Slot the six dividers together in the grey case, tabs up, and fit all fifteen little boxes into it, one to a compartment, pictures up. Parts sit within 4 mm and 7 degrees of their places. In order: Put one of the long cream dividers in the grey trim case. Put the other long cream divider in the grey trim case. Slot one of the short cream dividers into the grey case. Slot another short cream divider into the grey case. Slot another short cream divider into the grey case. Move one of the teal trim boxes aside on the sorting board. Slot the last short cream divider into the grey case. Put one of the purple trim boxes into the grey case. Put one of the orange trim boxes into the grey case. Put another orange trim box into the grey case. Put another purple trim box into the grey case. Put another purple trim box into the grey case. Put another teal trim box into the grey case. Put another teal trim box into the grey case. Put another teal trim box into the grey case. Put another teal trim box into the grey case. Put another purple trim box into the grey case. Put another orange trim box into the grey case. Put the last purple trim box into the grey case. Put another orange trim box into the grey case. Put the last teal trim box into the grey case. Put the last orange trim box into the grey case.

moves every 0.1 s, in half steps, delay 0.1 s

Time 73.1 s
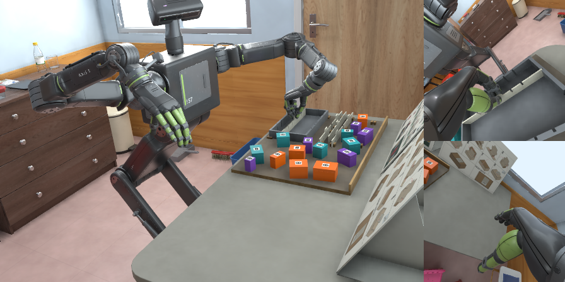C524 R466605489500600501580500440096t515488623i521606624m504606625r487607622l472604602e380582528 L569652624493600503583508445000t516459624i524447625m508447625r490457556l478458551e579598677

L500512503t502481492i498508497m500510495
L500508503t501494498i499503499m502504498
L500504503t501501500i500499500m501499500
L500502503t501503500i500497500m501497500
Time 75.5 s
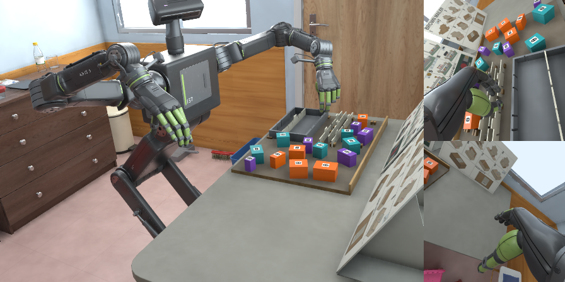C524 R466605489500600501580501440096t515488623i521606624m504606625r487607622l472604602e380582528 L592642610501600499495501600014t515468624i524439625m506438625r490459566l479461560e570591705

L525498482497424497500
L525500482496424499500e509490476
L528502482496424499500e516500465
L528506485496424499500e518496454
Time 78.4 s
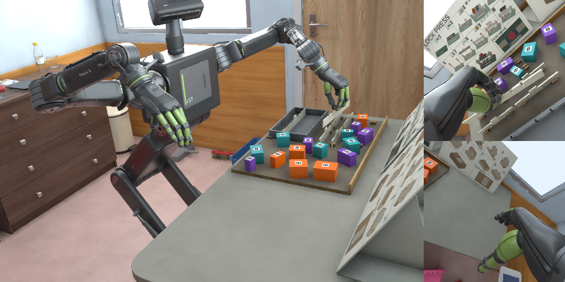C524 R466605489500600501580501440096t515488623i521606624m504606625r487607622l472604602e380582528 L601638604504600497427505568000t515460624i524446625m506446625r491460561l479461555e572585698

L484494515503582500500e493516526
L482500513503582500500e502524507
L481500512503582503500r500499498l500499498e507532498
L479502514503582503500
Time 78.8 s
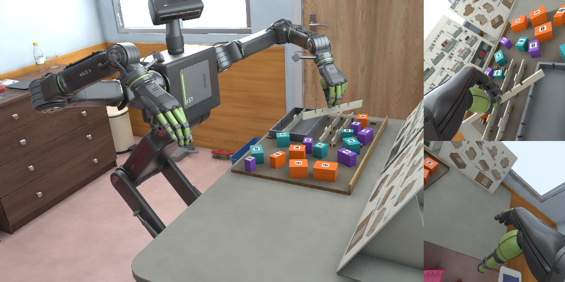C524 R466605489500600501580500440096t515488623i521606624m504606625r487607622l472604602e380582528 L597637607503600498478502598000t515460624i524446625m506447625r490460559l479461553e571589704

L478500515501586501500
L478498515501590501500
L477498514503590503500r500498499l500499499
L477500514502590504500e519500441
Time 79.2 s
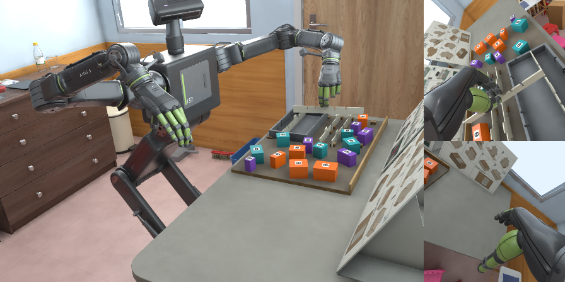C524 R466605489500600501580500440096t515488623i521606624m504606625r487607622l472604602e380583528 L592637610501600499541501591000t515460624i524446625m506447625r490459557l479460552e574594698

L477500514500590503500e517496437
L478498515500588503500e516498433
L478500515500588503500e511496434
L478498515500588503500e509490435
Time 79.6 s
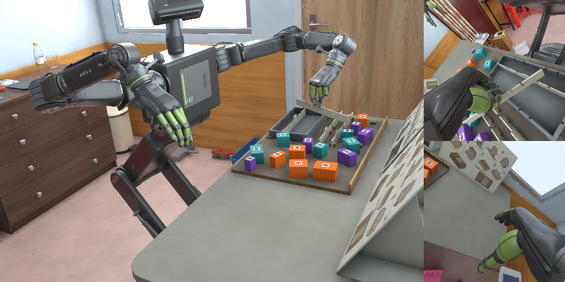C524 R466605489500600501580501440096t515488623i521606624m504606625r487607622l472604602e380583528 L587637613498600500589502546000t515460624i524446625m506447625r490458556l478459551e577594685

L478498515500590503500e506492437
L478502515500588503500e503498446
L479506514499580504500e498488460
L485508513497564503500e497478470
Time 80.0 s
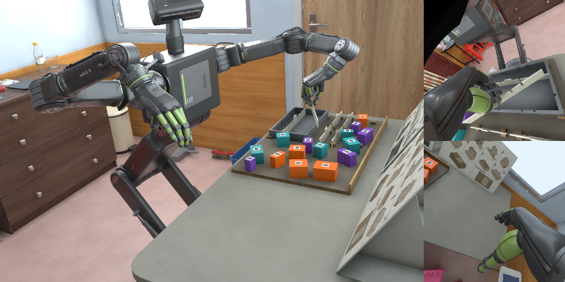C524 R466605489500600501580501440096t515488623i521606624m504606625r487607622l472604602e380582528 L583637616496600502598504480000t515460624i524446625m506447625r490458556l478459551e579593673

L489512509499542501500e498486482
L495512506500522500500e500496489
L499506504e500496494
Le500498500
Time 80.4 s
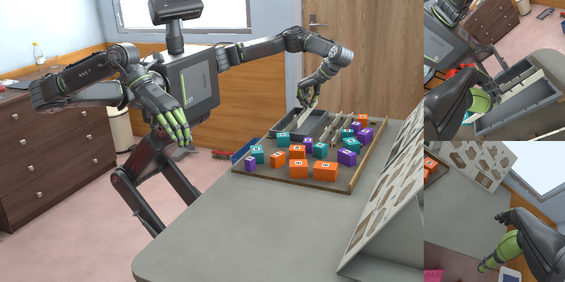C524 R466605489500600501580501440096t515488623i521606624m504606625r487607622l472604602e380582528 L580640617495600502585506448000t515460624i524446625m506447625r490458556l478459551e578590668

hold
hold
L500508503499502501500
L500518503e500500497
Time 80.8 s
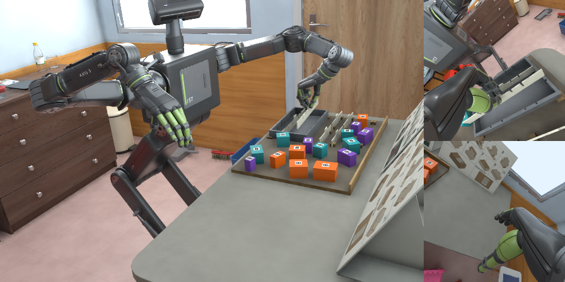C524 R466605489500600501580501440096t515488623i521606624m504606625r487607622l472604602e380582528 L580640618495600502585505448000t515460624i524446625m506447625r490458556l478459551e578590668

L500520503497502503500e499494499
L500514503497504503500e500496494
L502512504
L499510504
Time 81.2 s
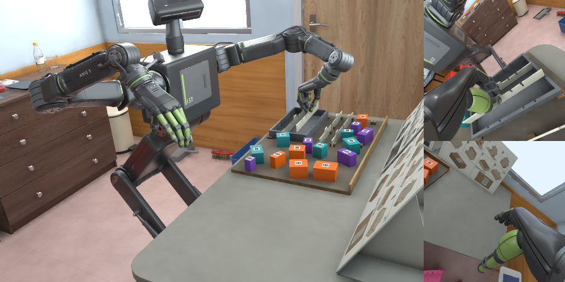C524 R466605489500600501580501440096t515488623i521606624m504606625r487607622l472604602e380583528 L580644618493600501584507446000t515460624i524446625m506447625r490458556l478459551e578590668

L499510504
L500508503
hold
hold
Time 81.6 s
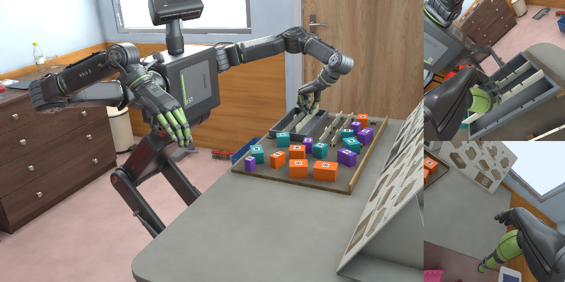C524 R466605489500600501580501440096t515488623i521606624m504606625r487607622l472604602e380583528 L580646618493600501584507445000t515460624i524446625m506447625r490458556l478459551e578591668

hold
L499504501t502483494i498508497m499509496l500500501
L499506501t503476490i497511496m499512494
L500510500501500501500t503476489i497512495
L500514500m499512493l500499500
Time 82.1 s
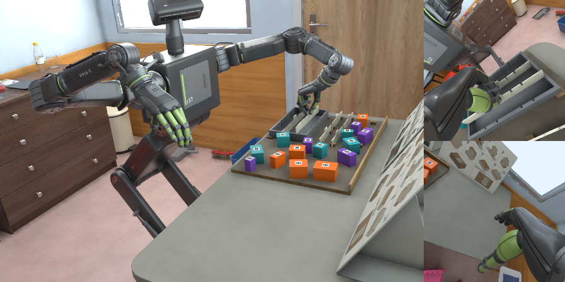C524 R466605489500600501580501440096t515488623i521606624m504606625r487607622l472604602e380583528 L580647618493600501584506445000t516459624i524446625m506447625r490457556l478459551e578591668

L499516501501500499500
L499520501
L499522501
L499522501
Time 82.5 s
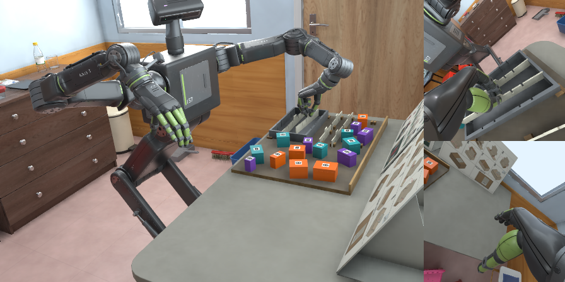C524 R466605489500600501580500440096t515488623i521606624m504606625r487607622l472604602e380583528 L580650618493600502584507445000t516459624i524447625m509447625r490457556l478458551e578592667

L500522503
L500522503
L500518503
hold
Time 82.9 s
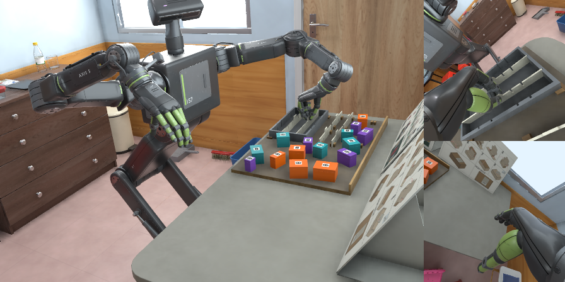C524 R466605488500600501580500440096t515488623i521606624m504606625r487607622l472604602e380583528 L580652617493600502583507445000t516459624i524447625m509447625r490457556l478458551e579594667

hold
L502512504t501482493i498508497m497509496
L502508504t500494498i499503499m499503499
L500504503t500501500i500499500m500499500
L500502503t500503500i500497500m501497500
Lt500505500i500495500m501495500
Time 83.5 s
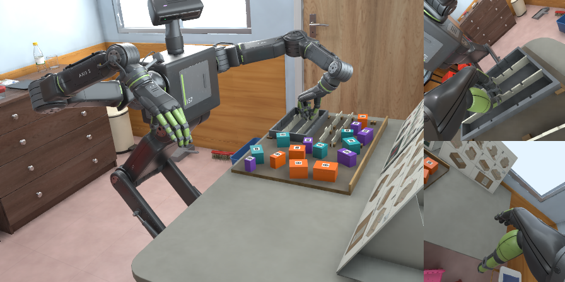C524 R466605489500600501580500440096t515488623i521606624m504606625r487607622l472604602e380583528 L580652618493600502583507445000t516461624i524446625m508447625r490457556l478458551e579594667

L500496503t500507500i500493500m500492500r500501502l501502502
L499478501m499494500r500502506l500501503e499486499
L500464503500496500500t499504500i500496500m498496500r500501505l500501504e497478503
L506458503500480500500r500501503l500501503e498480511
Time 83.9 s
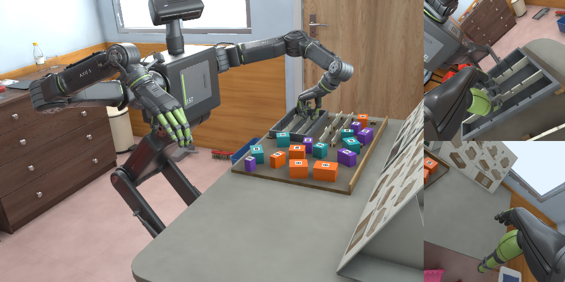C524 R466605489500600501580501440096t515488623i521606624m504606625r487607622l472604602e380583528 L580651618493600502584507446013t516467624i524439625m508439625r490459558l478459553e578593667

L511462502501460499500r500500502l501502504e498488523
L519474503503438497500r500500502e499492534
L523488505504422496500r500500502l501501503e497498551
L524496506503414494500r500500502e497500560
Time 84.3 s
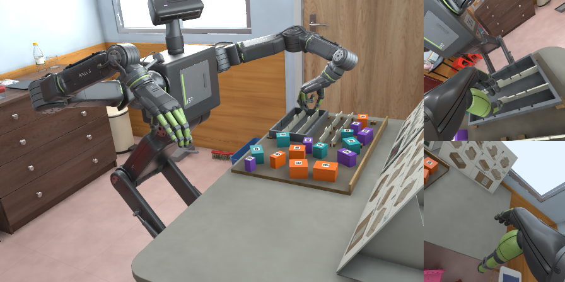C524 R466605488500600501580501440096t515488623i521606624m504606625r487607622l472604602e380583528 L583644617494600502596506472016t515469624i524438625m507438625r490459563l478461557e578590671

L524498506501414496500r500500502e493500567
L523498505501414496500l500500501e490502570
L524498503501414496500r500500502e486500571
L524498503501412496500e481498574
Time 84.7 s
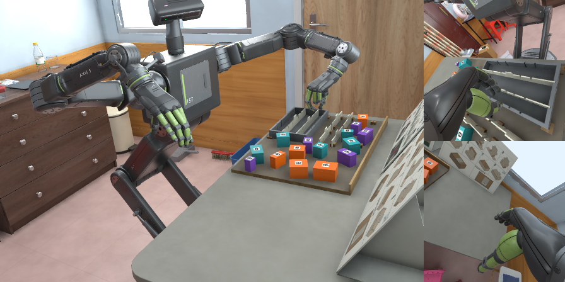C524 R466605489500600501580501440096t515488623i521606624m504606625r487607622l472604602e380583528 L588643618496600501593503536016t515469624i524438625m507438625r490459565l479461559e577590685

L524498503500412497500e478498572
L524496503498414496500
L524498503498414496500
L524498503497414497500
